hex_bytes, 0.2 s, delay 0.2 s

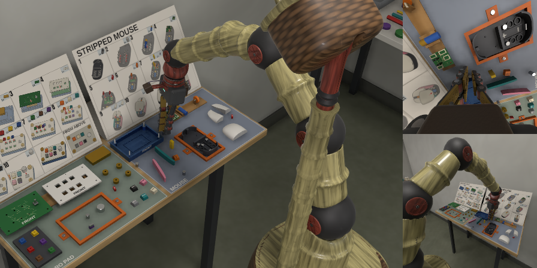R -36 1292 1458, -10 99 -4, 41 0 -91, 9. Base. Camera 1327, 4 67 74, 100 -6 0

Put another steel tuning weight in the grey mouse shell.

88F8C57587957DC4F5F16800800800
